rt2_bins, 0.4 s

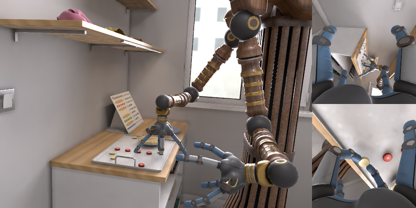R 441 105 33, 0 0 -100, 26 -96 0, 29, tips 0 -24 162, 134 0 167, 0 24 163, -134 0 166. L 239 561 143, 92 -31 -25, 39 62 67, 195, tips 0 110 179, 110 0 179, 0 -110 179, -110 0 179. Base. Camera 213 1417 512, 20 -97 -16, -98 -21 5

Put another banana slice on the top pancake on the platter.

0 128 128 152 128 128 128 220 128 128 128 128 128 128 128 128 128 128 128 128 128 128 128 128 128 128 0 128 128 128 128 128 128 128 128 128 128 128 128 128 128 128
